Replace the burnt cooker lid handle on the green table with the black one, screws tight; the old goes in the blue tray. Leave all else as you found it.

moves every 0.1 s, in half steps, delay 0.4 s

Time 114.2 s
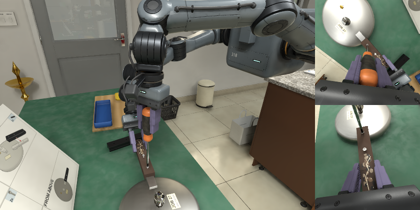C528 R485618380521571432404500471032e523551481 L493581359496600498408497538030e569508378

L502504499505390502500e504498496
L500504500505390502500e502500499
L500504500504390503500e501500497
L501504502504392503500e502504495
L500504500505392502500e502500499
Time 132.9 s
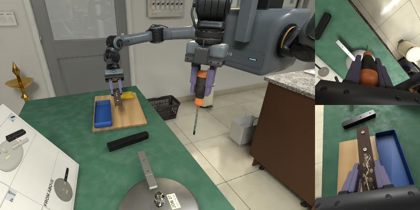C528 R449604472517571431403500476032e501543560 L530559370495600497586503448030e607484371

hold
R490502498
R477504494
R458510487
R443518484
R437524482
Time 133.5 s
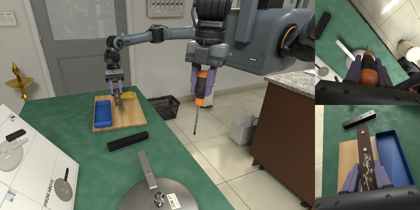C528 R449604472517571431403500476032e500543559 L530559370495600497586503448030e607484371

R441528485e495498382
R456532488
R474540493
R488546499
R498544501
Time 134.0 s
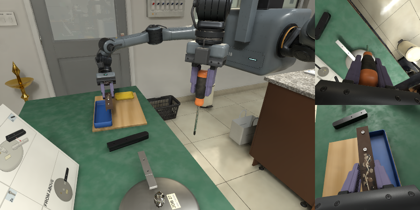C528 R436609468518570431403500475032e497542533 L530559370495600497586503448030e607484371

R498534501
R500524500
R500514500
R498506501500500500510
R498502501500500500508
